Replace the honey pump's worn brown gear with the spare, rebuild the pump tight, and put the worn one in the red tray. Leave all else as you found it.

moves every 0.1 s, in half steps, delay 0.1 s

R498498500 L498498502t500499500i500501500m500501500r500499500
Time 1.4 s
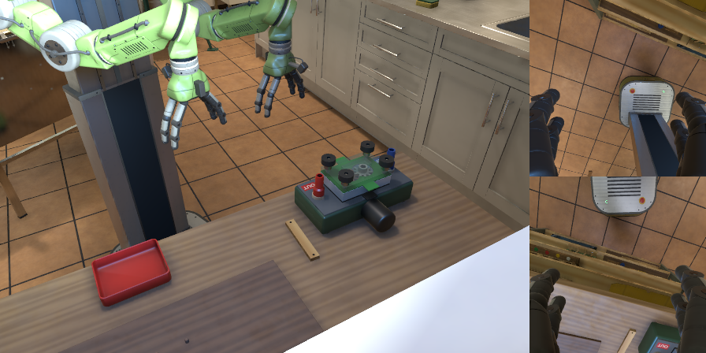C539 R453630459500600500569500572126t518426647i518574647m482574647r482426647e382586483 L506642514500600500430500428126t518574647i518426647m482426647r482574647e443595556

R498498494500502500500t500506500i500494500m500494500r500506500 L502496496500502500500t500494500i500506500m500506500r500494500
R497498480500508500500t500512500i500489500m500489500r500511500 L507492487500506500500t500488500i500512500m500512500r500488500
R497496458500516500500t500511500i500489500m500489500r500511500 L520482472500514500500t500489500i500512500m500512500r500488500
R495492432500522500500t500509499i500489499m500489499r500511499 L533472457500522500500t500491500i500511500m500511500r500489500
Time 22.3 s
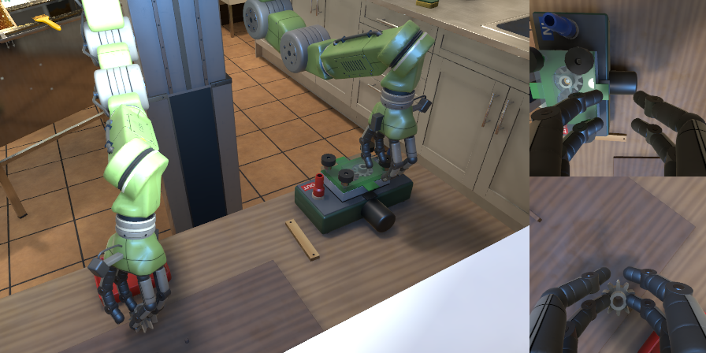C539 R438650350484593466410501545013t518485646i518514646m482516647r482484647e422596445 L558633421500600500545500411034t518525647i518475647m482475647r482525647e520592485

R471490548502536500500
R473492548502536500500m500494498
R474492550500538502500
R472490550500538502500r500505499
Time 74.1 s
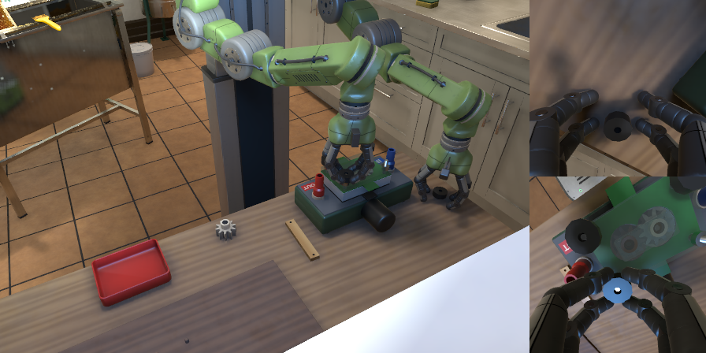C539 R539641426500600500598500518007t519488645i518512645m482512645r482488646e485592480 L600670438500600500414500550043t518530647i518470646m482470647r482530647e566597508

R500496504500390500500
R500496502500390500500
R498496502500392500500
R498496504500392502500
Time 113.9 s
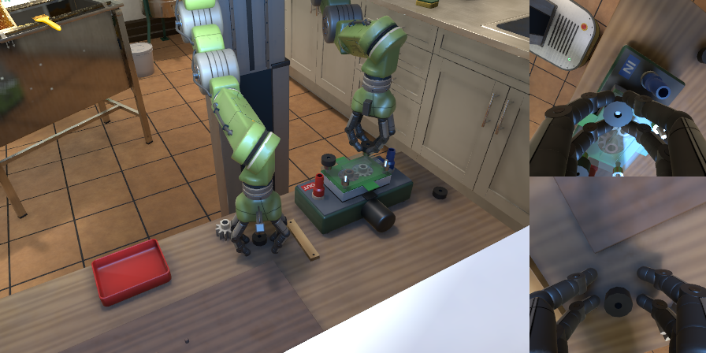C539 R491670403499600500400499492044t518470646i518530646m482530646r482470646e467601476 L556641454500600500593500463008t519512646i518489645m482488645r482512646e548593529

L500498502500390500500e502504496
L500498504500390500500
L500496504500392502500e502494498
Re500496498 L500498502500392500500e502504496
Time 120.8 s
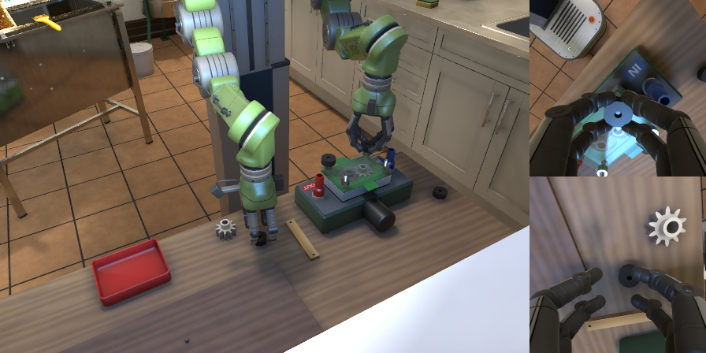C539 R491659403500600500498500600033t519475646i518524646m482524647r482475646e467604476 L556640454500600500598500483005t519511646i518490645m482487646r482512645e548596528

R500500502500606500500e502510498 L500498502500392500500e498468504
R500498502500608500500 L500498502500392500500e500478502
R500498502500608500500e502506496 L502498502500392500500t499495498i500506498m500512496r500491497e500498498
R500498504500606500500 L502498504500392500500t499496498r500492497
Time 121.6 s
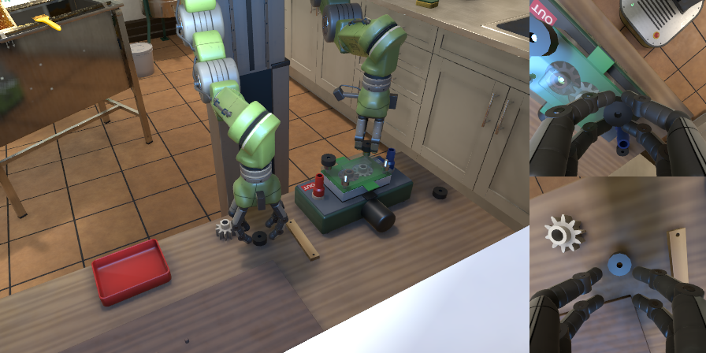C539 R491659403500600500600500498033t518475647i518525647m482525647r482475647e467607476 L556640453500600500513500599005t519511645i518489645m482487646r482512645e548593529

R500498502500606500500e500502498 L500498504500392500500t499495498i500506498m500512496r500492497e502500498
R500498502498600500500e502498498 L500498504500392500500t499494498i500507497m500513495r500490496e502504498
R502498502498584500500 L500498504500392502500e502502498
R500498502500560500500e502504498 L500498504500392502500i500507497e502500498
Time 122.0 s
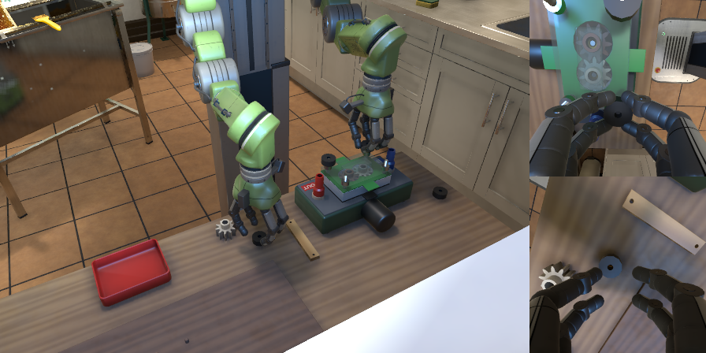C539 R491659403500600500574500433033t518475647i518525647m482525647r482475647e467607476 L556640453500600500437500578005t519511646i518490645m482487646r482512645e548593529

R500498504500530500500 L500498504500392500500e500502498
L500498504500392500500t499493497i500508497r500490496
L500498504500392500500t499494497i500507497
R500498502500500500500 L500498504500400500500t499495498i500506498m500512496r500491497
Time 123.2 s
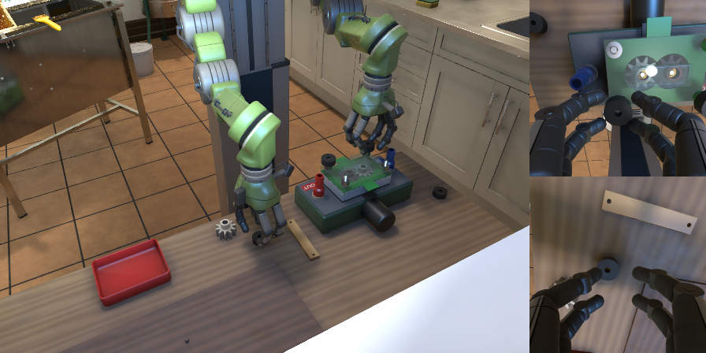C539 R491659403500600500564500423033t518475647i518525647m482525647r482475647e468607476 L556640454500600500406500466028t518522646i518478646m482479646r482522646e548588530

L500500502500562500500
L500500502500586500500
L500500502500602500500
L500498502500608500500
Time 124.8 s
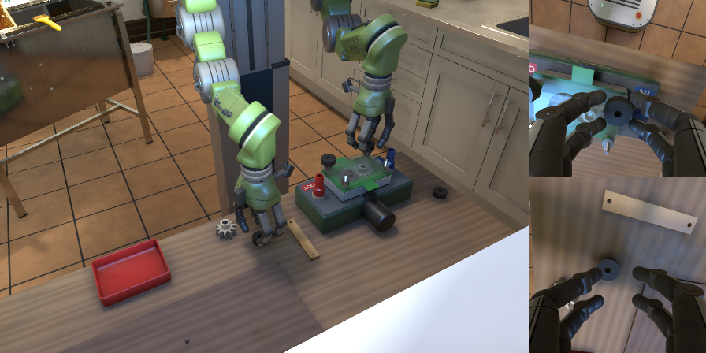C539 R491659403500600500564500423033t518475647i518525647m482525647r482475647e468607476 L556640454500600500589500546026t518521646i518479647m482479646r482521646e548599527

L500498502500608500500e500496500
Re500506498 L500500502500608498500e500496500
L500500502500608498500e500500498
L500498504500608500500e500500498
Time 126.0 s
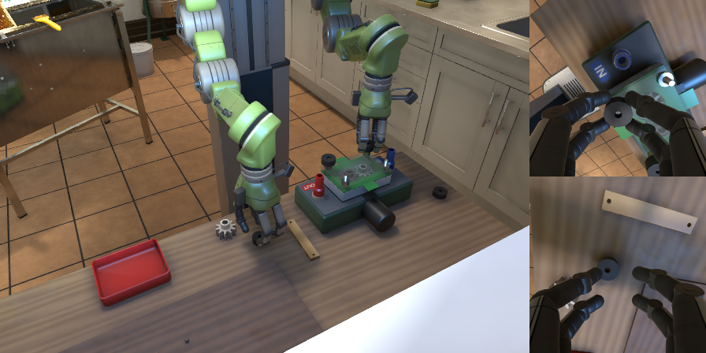C539 R491659403500600500564500423033t518475647i518525647m482525647r482475647e468607476 L556640454500600500481500402013t518514647i518485647m482485646r482516647e548599527

Lt500496498i500507497m500506497r500493497
Lt500494497i500510496m500508496r500491496
L500498502498500500500t500495498
Lt500495498i500509497m500507498r500491497
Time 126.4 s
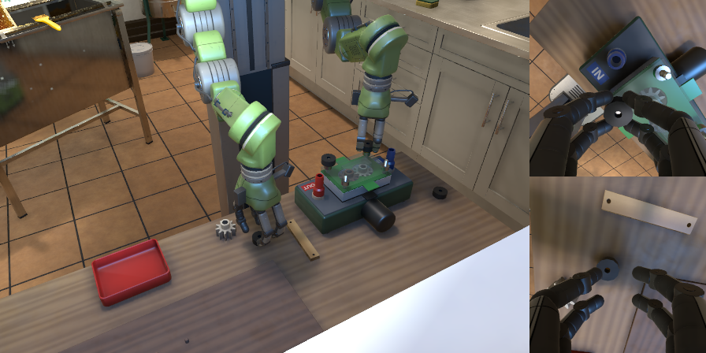C539 R492659403500600500564500423033t518475647i518525647m482525647r482475647e468607476 L556640454500600500477500403009t519512645i518487646m482488645r482515646e548600527

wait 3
L500496502
hold
hold
L500496502500474500500
L500496502500444500500
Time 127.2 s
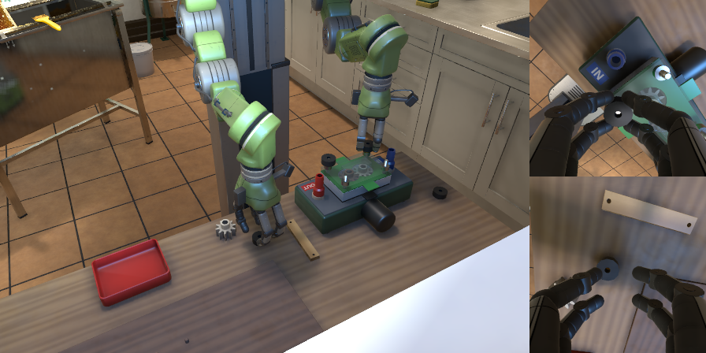C539 R491659403500600500564500423033t518475647i518525647m482525647r482475647e468607476 L556640454500600500479500402008t519511645i518488646m482488646r482515646e548599527

L498496502500418500500
L500496502500400500500t500496499
L500496502500394500500i500509497m500508497r500491497
L500496502500392500500t500495498i500510496m500509496r500490496
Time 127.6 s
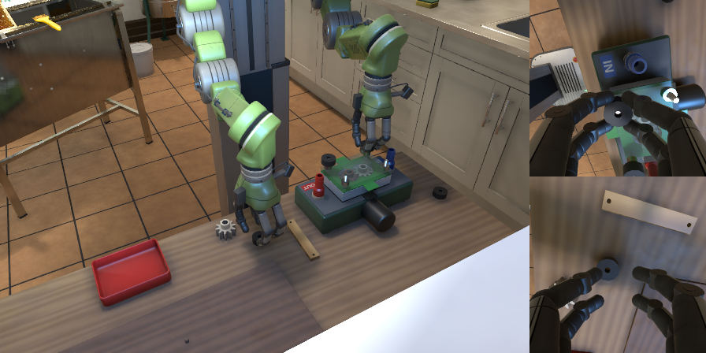C539 R492659403500600500564500423033t518475647i518525647m482525647r482475647e468607476 L556640454500600500542500409007t519511645i518488646m482488646r482514646e548595528

L500496502500392500500t500494498i500512495m500510496r500489496e500488502
L500496502500392500500m500511495r500488495
L500496502500394500500e500498498
L500496502500392500500r500489496e500504498
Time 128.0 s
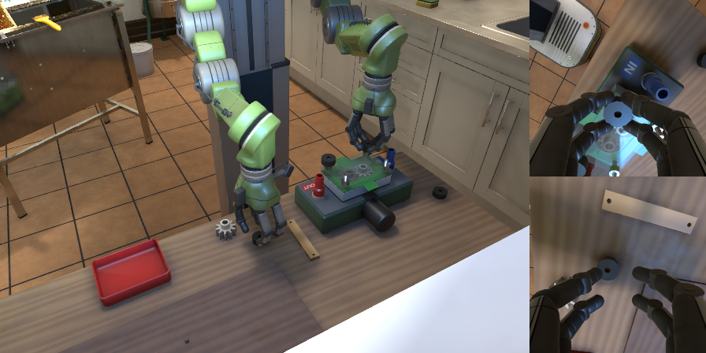C539 R491659403500600500564500423033t518475647i518525647m482525647r482475647e468607476 L556640454500600500595500467006t519510645i518488646m482488645r482514646e548593529

L500496502500392500500t499496498i500510496m500508497r500490496
L500496502500392500500t499497498i500509496m500507497r500491497e500496498
Re502502498 L500496502500392500500t499497499i500508497m500506498r500492497e500506498
L500496502500392500500
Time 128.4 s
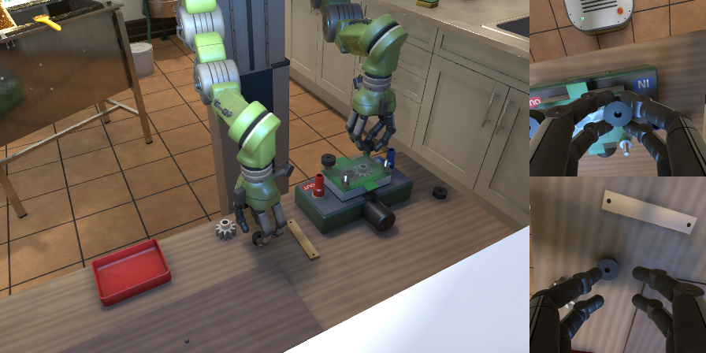C539 R491659403500600500564500423033t518475647i518525647m482525647r482475647e468608476 L556640454500600500589500546006t519511645i518488646m482488645r482514646e548593529

L502496502500392500500t500495498i500511495m500510496r500489496
L502496504500392500500t500494497
L502496504498392500500t500495498i500510496m500509497r500490497
L500496504498392500500t500497498i500508496m500507497r500492496
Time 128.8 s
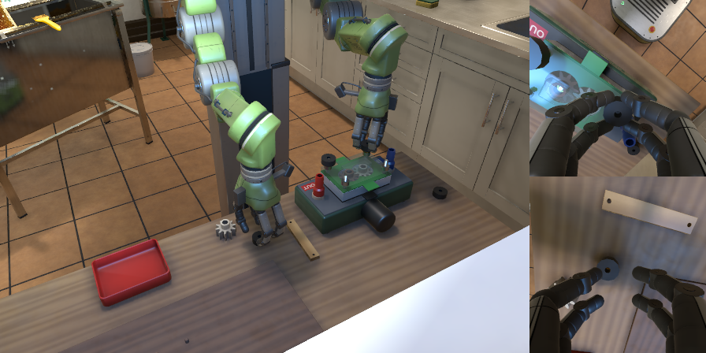C539 R491659403500600500564500423033t518475647i518525647m482525647r482475647e468608476 L556640454500600500529500596006t519510645i518488646m482488646r482514646e548589530

L500496504500392500500r500492497
L500496504500392500500t499497499i500508497
L500496504500392500500t499496498i500510495m500509496r500490496
L500496504500392500500t499495498i500512495m500510496r500489495
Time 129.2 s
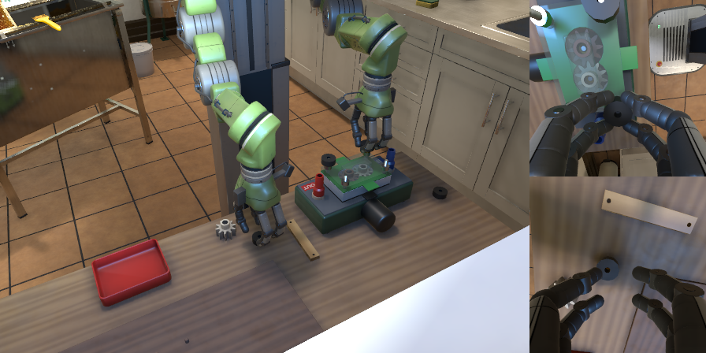C539 R491659403500600500564500423033t518475647i518525647m482525647r482475647e468608476 L556640453500600500450500587007t519511645i518488646m482488646r482514646e548588530

L500496504500392500500t500494498r500488495
L500496504498392500500m500511496
L500496504498392500500
L500496504500396500500t499496498i500509497m500508497r500491497
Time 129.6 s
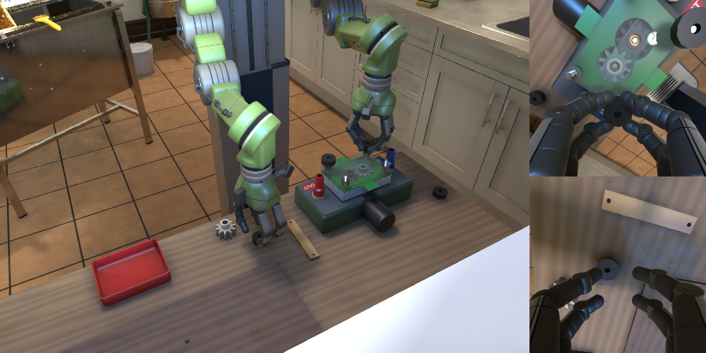C539 R491659403500600500564500423033t518475647i518525647m482525647r482475647e468608476 L556640453500600500403500524005t519510645i518488646m482489645r482514646e548588530

L500496504500410500500t500499499i500503499m500502499r500497499
L500496504500430500500t500501500i500499500m500499500r500501500
L500496504500460500500t500501500i500499500m500498500
Lt500502500i500498500m500498500r500501500
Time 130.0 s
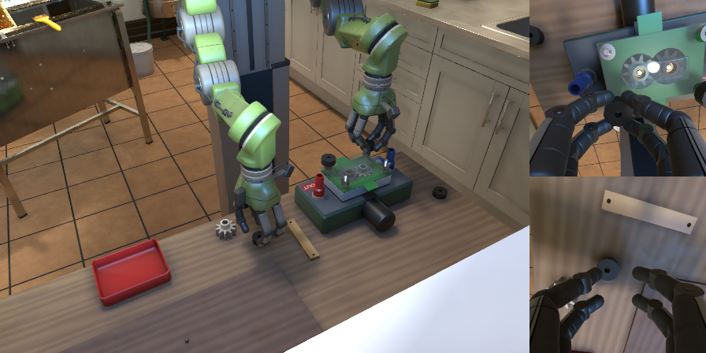C539 R491659403500600500564500423033t518475647i518525647m482525647r482475647e468608476 L556640453500600500406500465008t519511646i518487646m482487646r482515646e548588530

Lt500502500i500498500m500497500r500502500
Lt500507500i500494500m500494500r500506500
Lt499508500i500493499m500493500r500507499
Lt499508501i500494500r500505500
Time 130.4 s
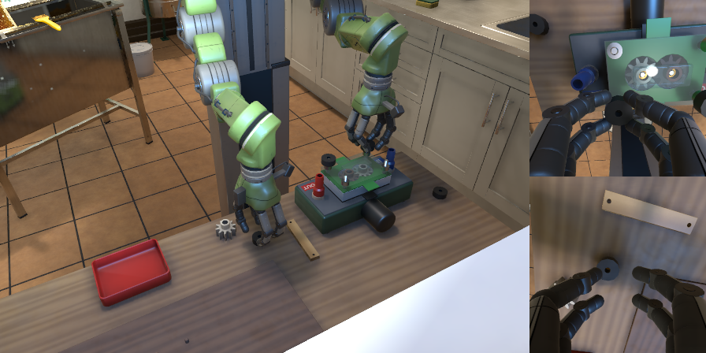C539 R491659403500600500564500423033t518475647i518525647m482525647r482475647e468608476 L556639454500600500407500463017t519516646i518483646m482483646r482519646e548588530

L498500502t499503501i500497500m500497501r500501500
L498502502
hold
hold
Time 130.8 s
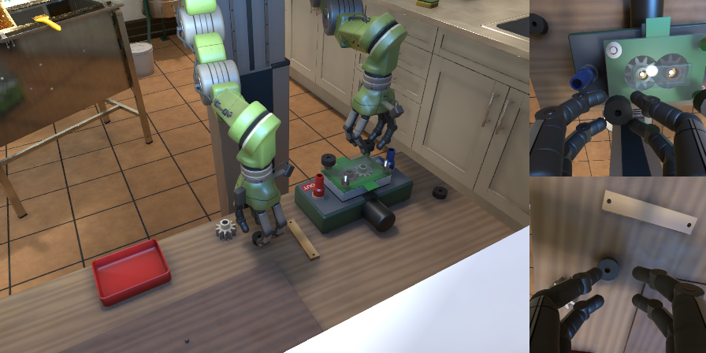C539 R491659403500600500564500423033t518475647i518525647m482525647r482475647e468608476 L556640454500600500407500463026t518521647i518479646m482479647r482522646e548588530

hold
L500498502500526500500
L500498502500556500500
L500498502500582500500
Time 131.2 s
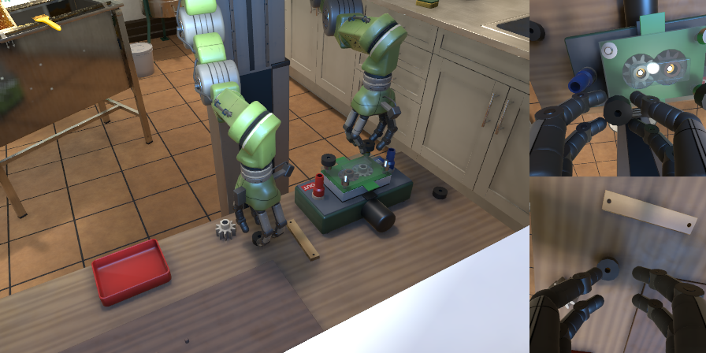C539 R491659403500600500564500423033t518475647i518525647m482525647r482475647e468608476 L556640454500600500402500482026t518521647i518479646m482479647r482521646e548589529

L500500504500600500500
L500500504500606500500
L500500504500608500500
L500498502500608500500
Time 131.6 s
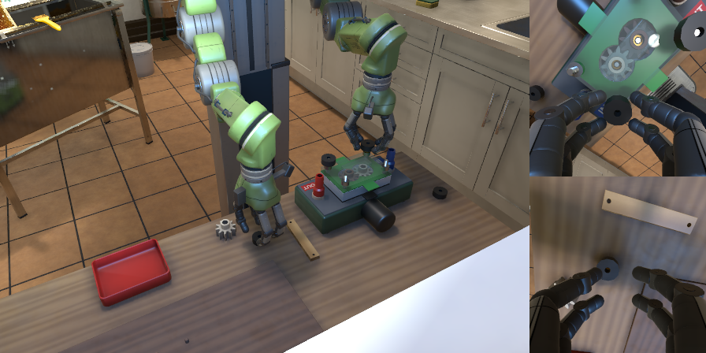C539 R491659403500600500564500423033t518475647i518525647m482525647r482475647e468608476 L556640454500600500417500556026t518521647i518479646m482479647r482521646e548592529

L500498502500608500500
L500500502500608500500
L500500502500606500500
Re500498498 L500498502500608500500e501526490
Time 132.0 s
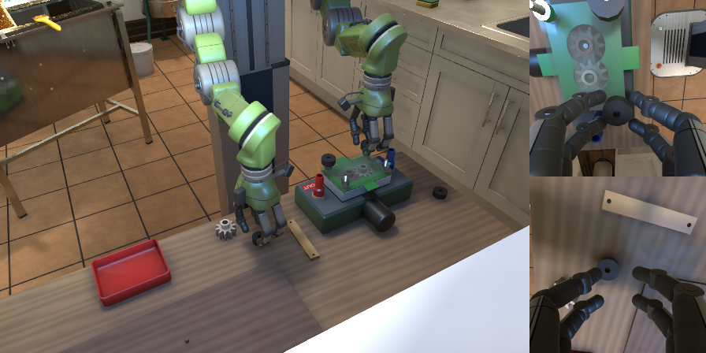C539 R491659403500600500564500423033t518475647i518525647m482525647r482475647e468608476 L556640454500600500483500599026t518521647i518479646m482479647r482521646e548596529

L500498502500608500500
L500500502500608500500e502506496
L500498502500608500500
L500500504500606500500e500498496
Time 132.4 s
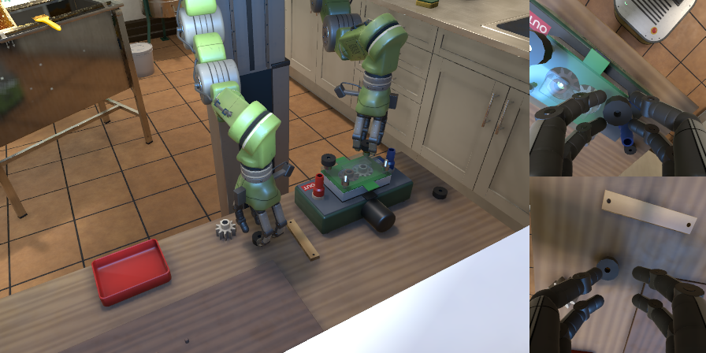C539 R491659403500600500564500423033t518475647i518525647m482525647r482475647e468607476 L556640454500600500560500580026t518521647i518479646m482479647r482521646e548599528

Re500506498 L500500502500608500500e500496498
L498498502500608500500
L500498502500608498500e500500496
L500498502500608498500e500496498
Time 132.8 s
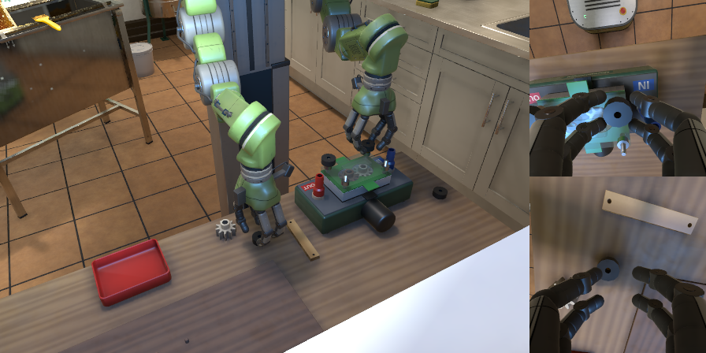C539 R491659403500600500564500423033t518475647i518525647m482525647r482475647e468608476 L556640454500600500599500512026t518521647i518479646m482479647r482521646e548599527

L498500504500608500500e500498498
L500500504500608500500e500502498
L500498502500608500500e500502496
L500498502500608500500e500500498
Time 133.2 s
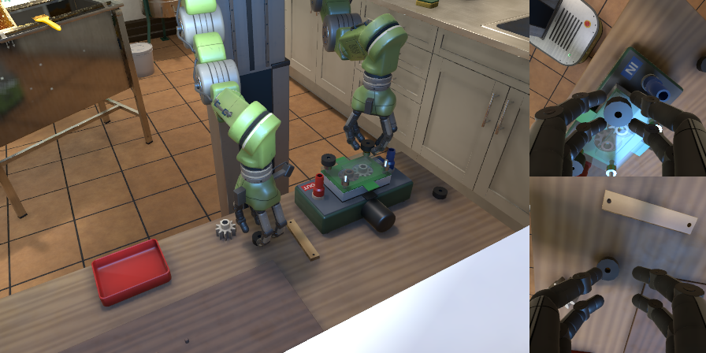C539 R491659403500600500564500423033t518475647i518525647m482525647r482475647e468608476 L556640454500600500577500436026t518521647i518479646m482479647r482521646e548599527

L500498502500608500500t500497500i500502501m500503500r500498501e500500500
L500500502500606500500t500495500i500504501m500505500r500496501e500500500
L500500502498604500500t500495500m500505500r500495500e500502498
L500498502498590500500t500495500i500506500m500505500r500494500
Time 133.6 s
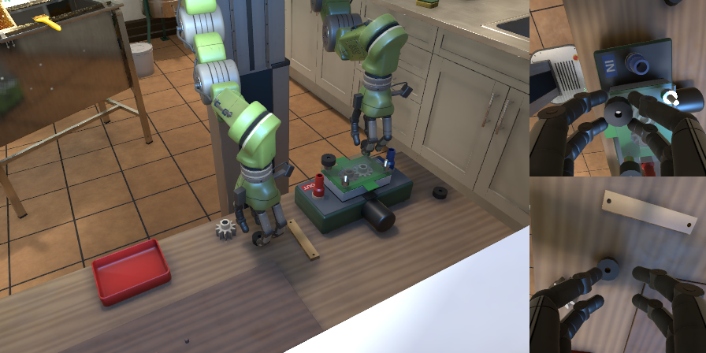C539 R491659403500600500564500423033t518475647i518525647m482525647r482475647e468608476 L556640454500600500508500400019t518517647i518482647m482483647r482518647e548599527

L500498504500570500500t500498499i500504499m500503499r500496499
L498498502500540500500t500494498i500509497m500508497r500491497
Lt500492497i500512495m500512495r500488495
Lt500494498i500508497m500508497r500491497
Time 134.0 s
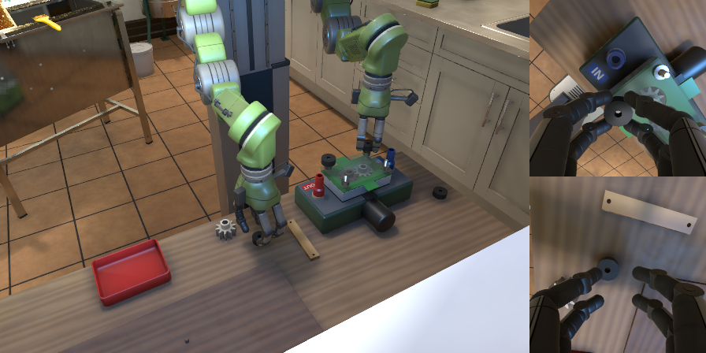C539 R492659403500600500564500423033t518475647i518525647m482525647r482475647e468608476 L556640454500600500475500403009t518512646i518487646m482488645r482514646e548600527

hold
Li500507497
Li500508497m500507498r500492497
L500498504500486500500
L500498504500460500500
L500498502500432500500t500495498m500508497r500491497
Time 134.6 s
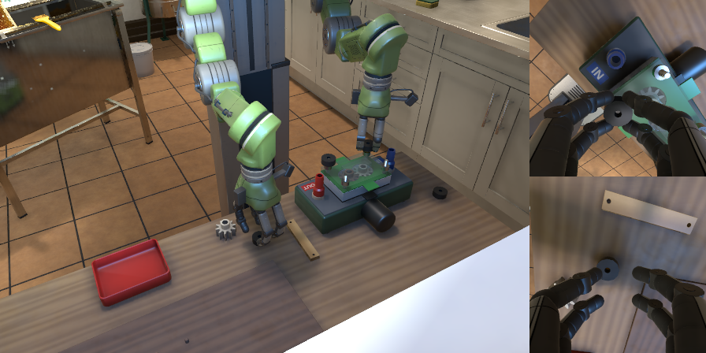C539 R492659403500600500564500423033t518475647i518525647m482525647r482475647e468608476 L556640454500600500483500401008t518513646i518488646m482488646r482513646e548599527

L500498502500408500500
L500498504500396500500t500494497i500509496m500509496r500491496
L500498502500394500500t500493497i500510496m500510496r500490496
L500498502500392500500e500486502
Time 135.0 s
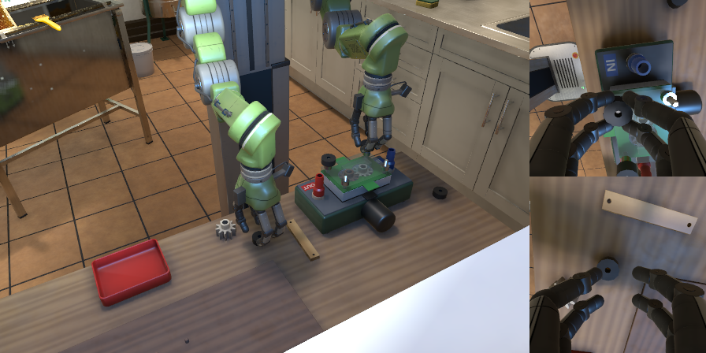C539 R491659403500600500564500423033t518475647i518525647m482525647r482475647e468608476 L556640454500600500550500413008t519512646i518489645m482488645r482513646e548595529

L500498504500392500500
L500498504500392500500e500496498
L500498502500392500500e500504496
L500498502500392500500e500502496
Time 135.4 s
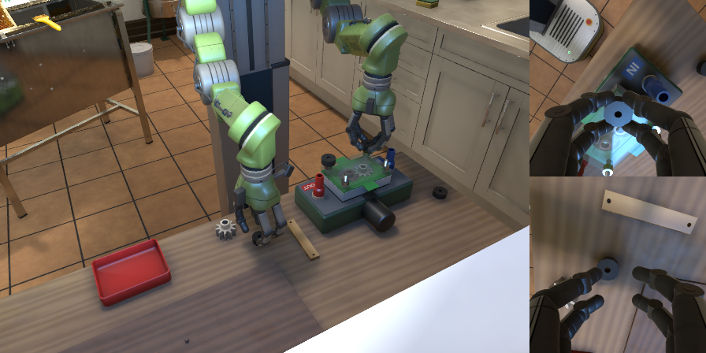C539 R491659403500600500564500423033t518475647i518525647m482525647r482475647e468608476 L556640454500600500597500476007t519512645i518489645m482488645r482513646e548594529

L500498504500392500500e500498498
L500498504500392500500e500500498
L500498504500392500500e502502498
L500498504500392500500e502498498
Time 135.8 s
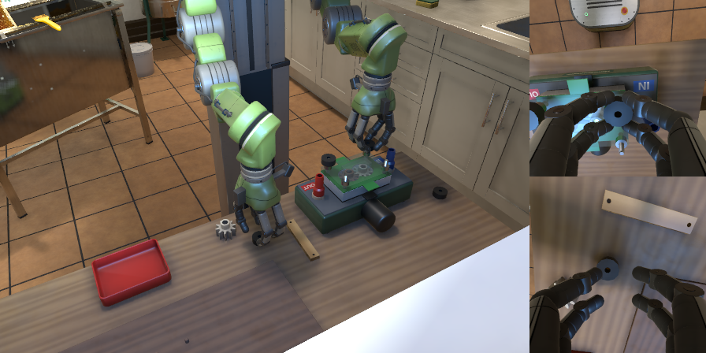C539 R491659403500600500564500423033t518475647i518525647m482525647r482475647e468608476 L556640454500600500584500554007t519512645i518489645m482488645r482513646e548594529

L500498504500392500500e502498498
L500498504500392500500e502502498
L500498504500392500500e502498498
L500498504498392500500e500498500
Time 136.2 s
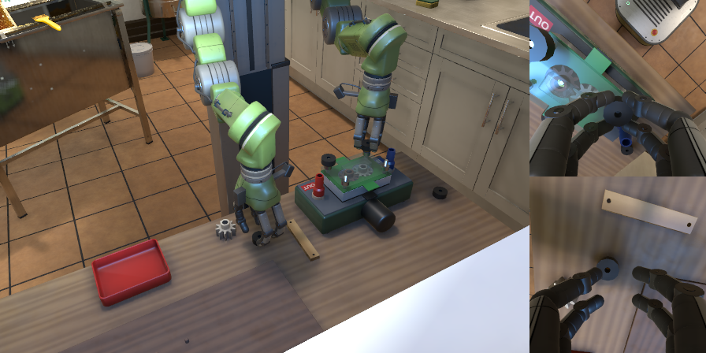C539 R491659403500600500564500423033t518475647i518525647m482525647r482475647e468608476 L556640453500600500520500598007t519512645i518488645m482488646r482512646e548594529

L500498504498392500500e500502500
L500498504500390502500e502500498
L500498504500392502500m500511495e502498496
L500498504500392500500e500500498
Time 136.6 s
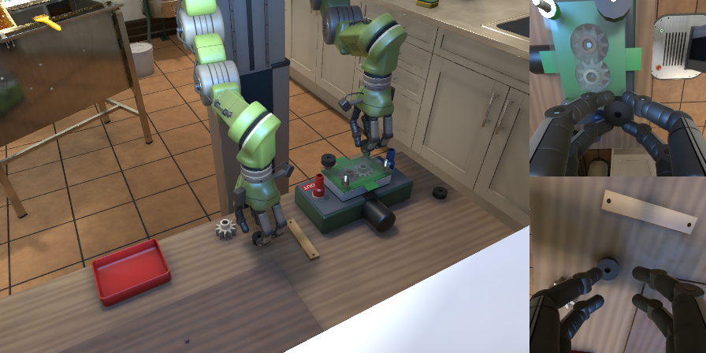C539 R491659403500600500564500423033t518475647i518525647m482525647r482475647e468608476 L556640453500600500442500582007t519512645i518488646m482488646r482512646e548594529

L500498504500392500500e500502498
L500498504500392500500e500500498
L500498504500392500500e500500498
L498498504500400500500t500497499i500505498m500505498r500495498
